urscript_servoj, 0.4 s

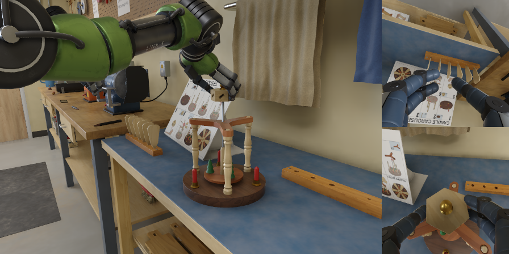R joints -5 -19 122 43 -63 71, 496 -127 271, 71 1 -70, 1 -100 0, 50, tips 0 -32 146, 12 35 147, -12 36 146. L joints 4 -33 136 -42 -74 -81, 358 309 266, 50 3 -87, -1 100 3, 17, tips 0 18 146, 12 -17 146, -12 -17 146. Torso joints 831. Base. Camera -72 -590 361, 68 69 -24, 71 -70 -3
servoj([-0.0835, -0.3277, 2.1277, 0.7422, -1.0941, 1.2418]) # right
rq_move(154) # right
set_thumb([0.000, -0.032, 0.146]) # right
set_index([0.012, 0.035, 0.147]) # right
set_middle([-0.012, 0.036, 0.146]) # right
servoj([0.0654, -0.5846, 2.3756, -0.7263, -1.2974, -1.4223]) # left
rq_move(220) # left
set_thumb([0.000, 0.018, 0.146]) # left
set_index([0.012, -0.017, 0.146]) # left
set_middle([-0.012, -0.017, 0.146]) # left
set_torso([0.831])
set_base([0.000, 0.000, 0.0000])

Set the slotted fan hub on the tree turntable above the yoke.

servoj([-0.0804, -0.3321, 2.0976, 0.7563, -1.0714, 1.2130]) # right
rq_move(184) # right
set_thumb([0.000, -0.011, 0.141]) # right
set_index([0.012, 0.012, 0.141]) # right
set_middle([-0.012, 0.023, 0.144]) # right
rq_move(219) # left
set_index([0.012, -0.017, 0.147]) # left
set_middle([-0.012, -0.017, 0.147]) # left
set_base([0.000, 0.000, 0.0003])
